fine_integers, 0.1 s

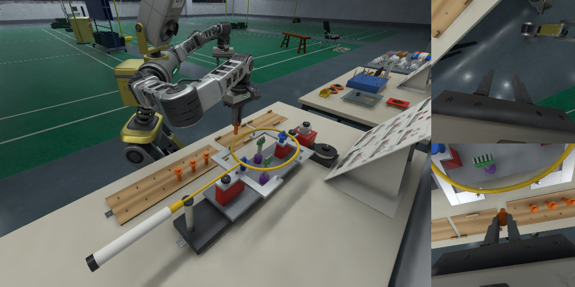R 376 -224 193, -1 0 -100, -70 -71 1, 17. L 330 270 244, 0 1 -100, -100 9 0, 40. Base. Camera 300 -882 559, 0 81 -58, 100 1 1
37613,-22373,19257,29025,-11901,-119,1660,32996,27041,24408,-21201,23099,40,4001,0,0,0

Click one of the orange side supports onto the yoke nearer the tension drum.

41206,-22604,22557,29605,-10364,-115,0,32999,27037,24405,-21202,23103,37,4001,-4,-3,-1
